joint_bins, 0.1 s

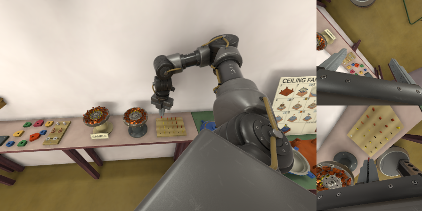R joints 108 62 -119 118 -75 1 38, 427 -421 179, 0 0 -100, -96 -27 0, 2. L joints 138 11 -137 68 -81 56 131, 583 246 498, 0 0 -100, 0 100 0, 110. Torso joints 793. Base. Head -46 43. Camera 107 -60 694, 51 -53 -68, -72 -69 0

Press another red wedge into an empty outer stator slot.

134 120 124 129 130 133 150 0 128 128 128 128 128 128 128 255 128 128 128 128 128 128
